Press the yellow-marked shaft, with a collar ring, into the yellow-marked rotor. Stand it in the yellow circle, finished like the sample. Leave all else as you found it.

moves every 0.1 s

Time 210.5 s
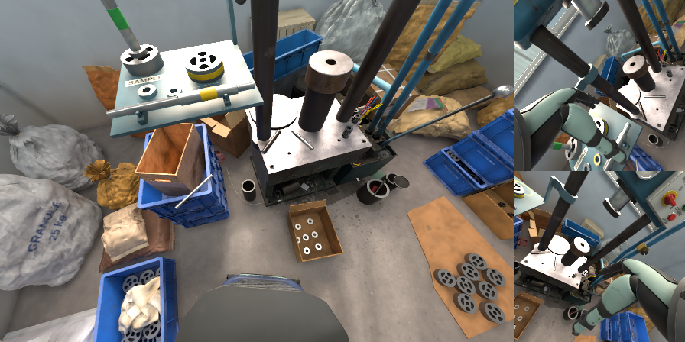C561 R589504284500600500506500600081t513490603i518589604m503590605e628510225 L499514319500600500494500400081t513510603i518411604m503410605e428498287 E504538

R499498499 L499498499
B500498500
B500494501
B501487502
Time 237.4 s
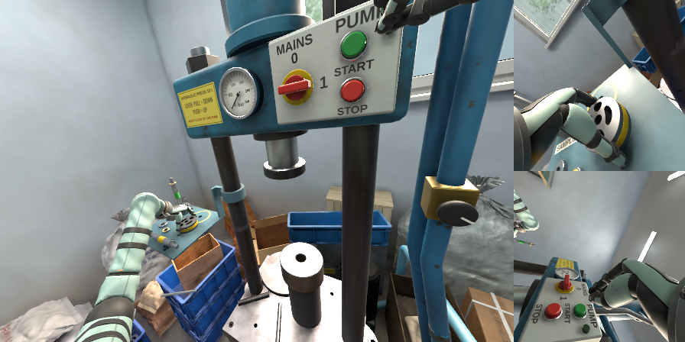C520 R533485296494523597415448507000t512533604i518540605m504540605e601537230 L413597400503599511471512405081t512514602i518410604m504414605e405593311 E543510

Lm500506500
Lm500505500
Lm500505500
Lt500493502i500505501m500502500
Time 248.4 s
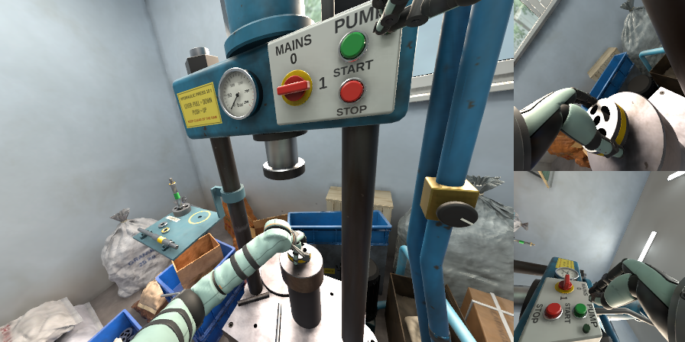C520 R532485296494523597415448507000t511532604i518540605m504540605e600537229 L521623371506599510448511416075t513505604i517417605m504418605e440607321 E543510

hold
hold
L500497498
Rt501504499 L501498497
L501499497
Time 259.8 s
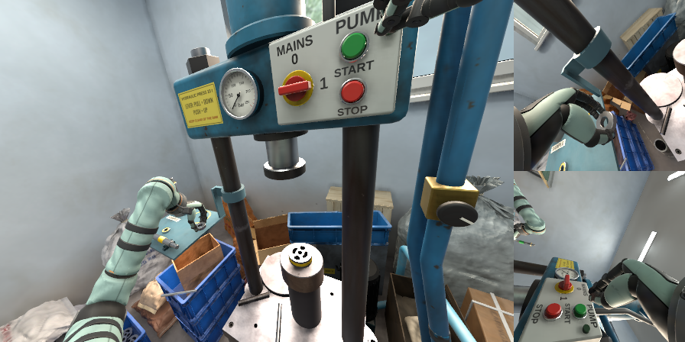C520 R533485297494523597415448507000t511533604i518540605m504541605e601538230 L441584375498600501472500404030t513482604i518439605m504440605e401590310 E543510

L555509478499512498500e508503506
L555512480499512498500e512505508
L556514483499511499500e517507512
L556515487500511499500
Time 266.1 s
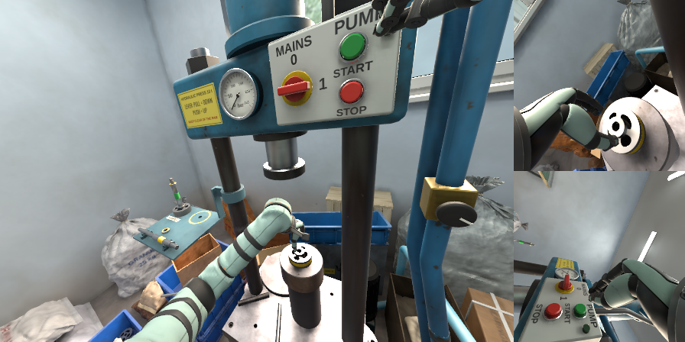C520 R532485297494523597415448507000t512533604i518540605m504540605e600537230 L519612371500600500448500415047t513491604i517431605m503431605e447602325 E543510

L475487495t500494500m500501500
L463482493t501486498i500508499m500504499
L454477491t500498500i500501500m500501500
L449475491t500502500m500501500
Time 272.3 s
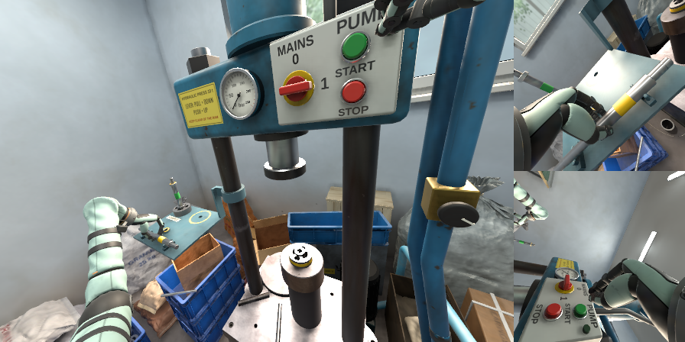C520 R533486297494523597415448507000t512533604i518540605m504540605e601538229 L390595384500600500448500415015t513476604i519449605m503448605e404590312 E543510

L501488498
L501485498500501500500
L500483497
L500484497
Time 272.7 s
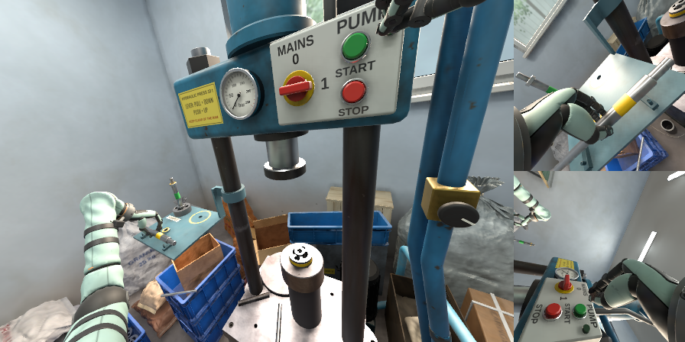C520 R533485296494523597415448507000t512533604i518540605m504540605e601538229 L390590384500600500447500415015t513476604i519449605m503448605e403587313 E543510

L501488498
L501491499
L500493498
L500494498t504472488m501510496
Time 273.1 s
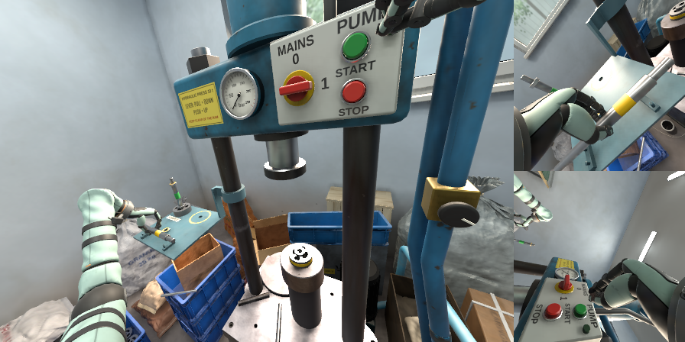C520 R533486296494523597415448507000t512533604i518540605m504540605e601538229 L390588384500600500447500415015t513476604i519449605m503448605e402585313 E543510

hold
hold
hold
L502494497
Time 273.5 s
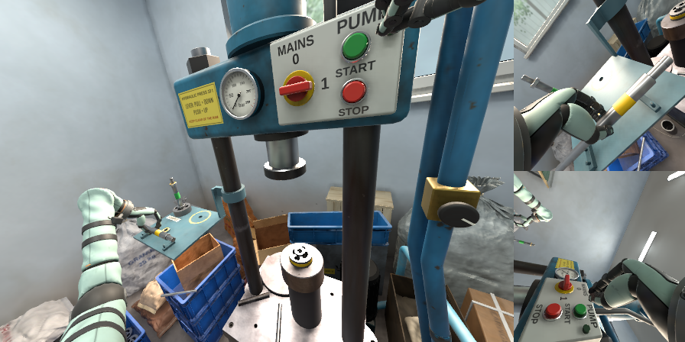C520 R533485296494523597415448507000t512533604i518540605m504540605e601538229 L390588384500600500447500415015t514476604i519449605m503448605e402585313 E543510

L503492497
L506489495500499499500
L511485493
L518482490499500498500
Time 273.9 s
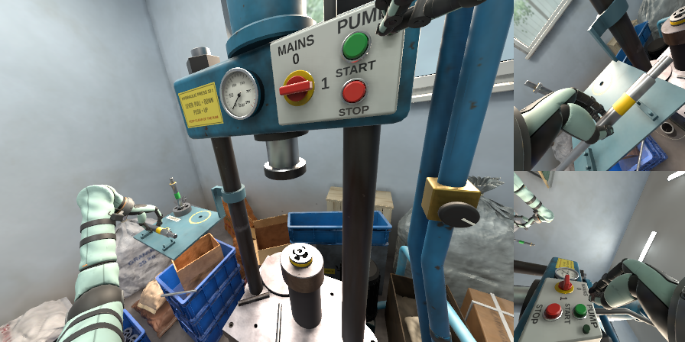C520 R533485296494523597415448507000t512533604i518540605m504540605e601538229 L394584383501600499448500414015t514476604i519449605m503448605e401584312 E543510

L525481487499499496500e497501496
L534480484498498494500
L541480482498498493500
L546482480497498491500
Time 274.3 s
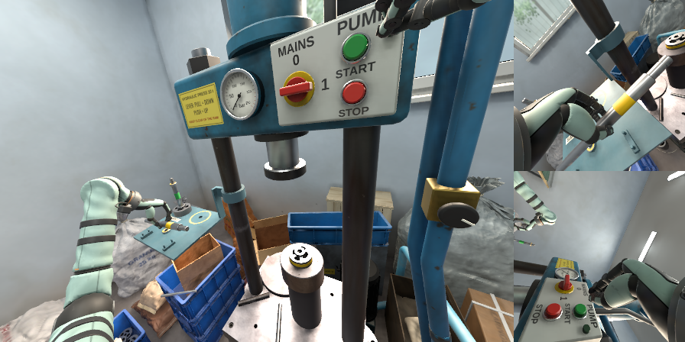C520 R533486297494523597415448507000t512533604i518540605m504540605e601538229 L410577376509600497451502413015t514476604i519449605m503448605e398585308 E543510

L550484479497498489500e496504494
L552486480496498487500e500506497
L553488483495497485500e502507499
L553490485494496482500e506510501
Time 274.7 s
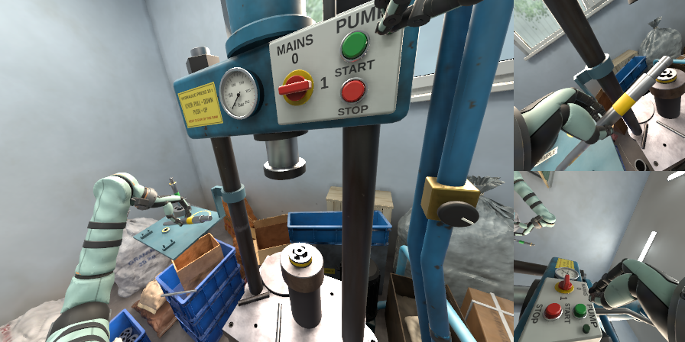C520 R533485296494523597415448507000t512533604i518540605m504540605e601538230 L430573369525596493455505411015t514476604i519449605m503448605e397587306 E543510

L553492487494495479500
L553494490493494477500t504472488i497518492
L552498492493494476500e522527505
L552500495492494474500e530535504
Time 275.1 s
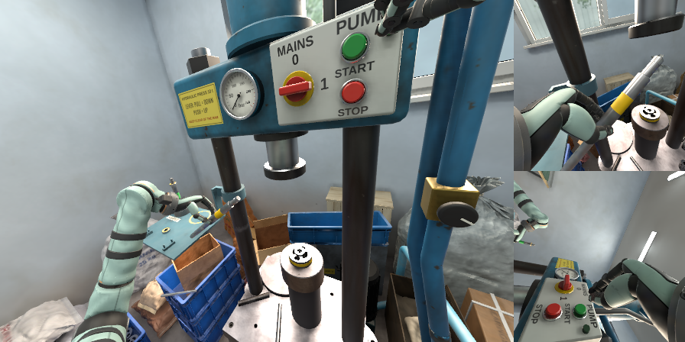C520 R533486297494523597415448507000t512533604i518540605m504540605e601538230 L458572365559579486466509406015t514476604i515448605m503449605e403595307 E543510

L552503497492494473500i501517493e536539502
L551506497492493473500e542543497
L550508498492493473500e550545492
L549509499492493473500e557544487
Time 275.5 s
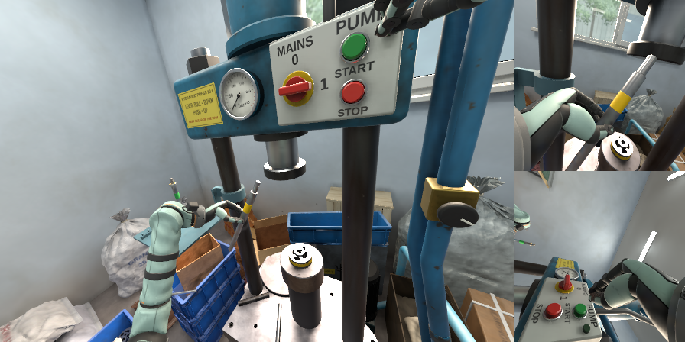C520 R533486297494523597415448507000t512533604i518540605m504540605e601538230 L481575365587548486480508402014t515476604i515448605m503450605e420613306 E543510

L548511499492493474500e562540482
L546512500493494477500t502472488e564534478
L544511501494495479500
L540509502495496483500
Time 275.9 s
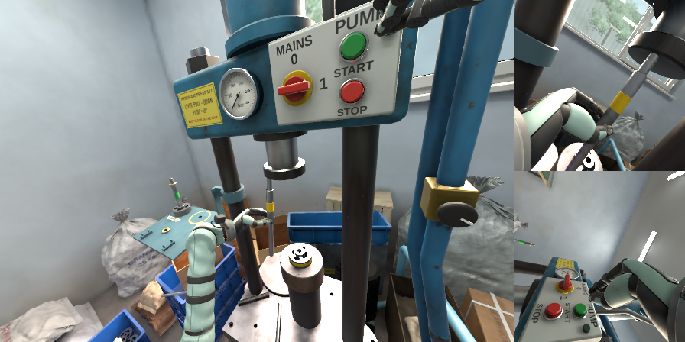C520 R532486297494523597415448507000t512533604i518540605m504540605e601538230 L501580366598515490490503401015t514476604i515448605m503449605e446628297 E543510

L536507503496496487500e540509483
L531505505497497490500e524504490
L526504506498498493500e512501496
L522502507499499496500e505499502
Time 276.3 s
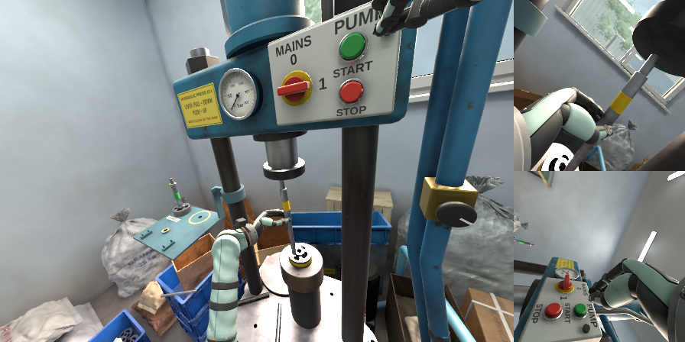C520 R532485297494523597415448507000t512533604i518540605m504540605e600537230 L514583369600501493493500400015t513476604i515448605m503449605e457630292 E543510

L518500506t502472488e500498506
L513499505e499497506
L510499503500499499500e500498505
L506498501
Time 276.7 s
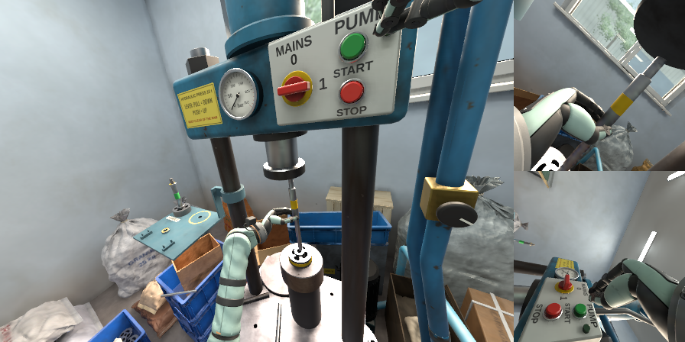C520 R532485297494523597415448507000t512533604i518540605m504540605e600537230 L519584371600500494494499400015t512476604i516448605m503448605e457629294 E543510

L503498500500500500500
L502497500
hold
hold
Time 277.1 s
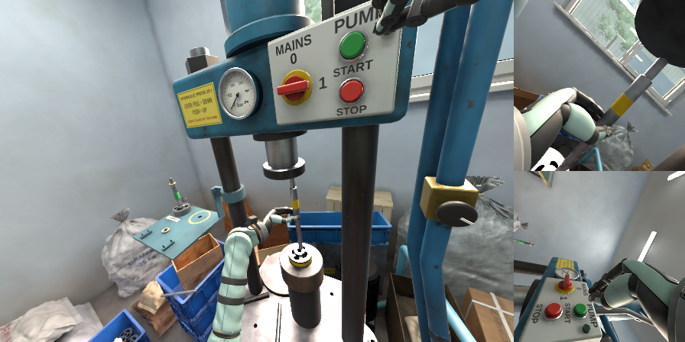C520 R532485296494523597415448507000t512533604i518540605m504540605e600537230 L520584372600500494494499400015t511476604i516448605m503448605e457629294 E543510

hold
hold
hold
hold
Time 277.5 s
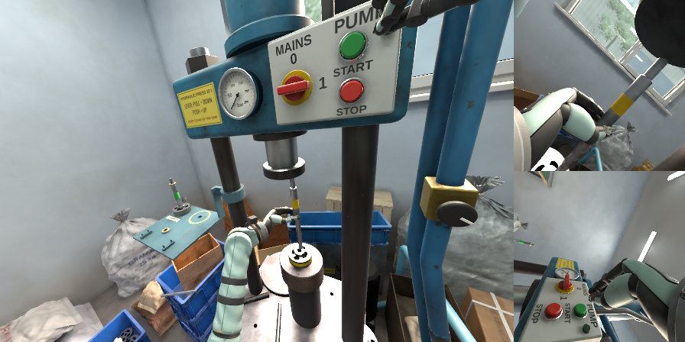C520 R532485296494523597415448507000t512533604i518540605m504540605e600537230 L520584372600500494494499400015t511476604i516448605m503448605e457629294 E543510

hold
hold
L499497498
L499498498501500500500
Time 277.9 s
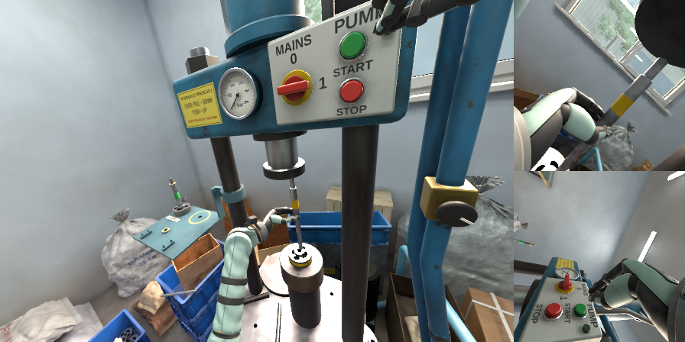C520 R532485296494523597415448507000t512533604i518540605m504540605e600537230 L520584372600500494494500400015t511476604i516448605m503448605e457629294 E543510

L499499498
L499499498501500501500
L499499498
L499499498501500500500
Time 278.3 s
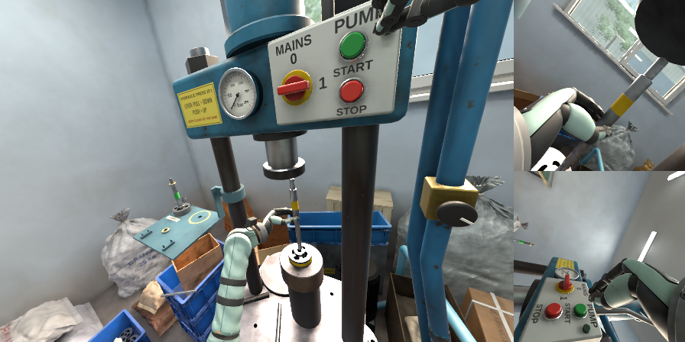C520 R532485296494523597415448507000t512533604i518540605m504540605e600537230 L519585372600501494494501400015t511476604i516448605m503448605e457629294 E543510

L499499498502500500500
L499498498
L499498498
L499498499501500500500
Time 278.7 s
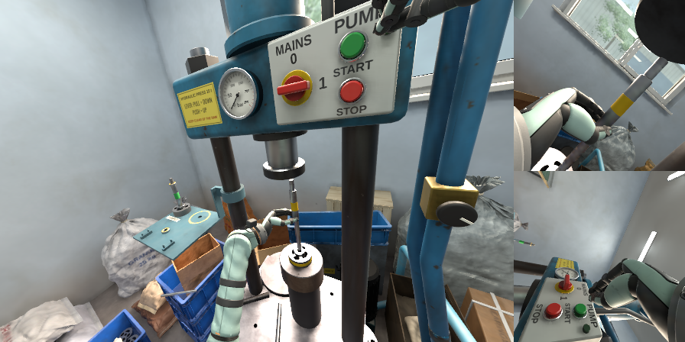C520 R532485296494523597415448507000t512533604i518540605m504540605e600537230 L519585372600501494494502400015t511476604i516448605m503448605e456629293 E543510

hold
L499497498
hold
hold
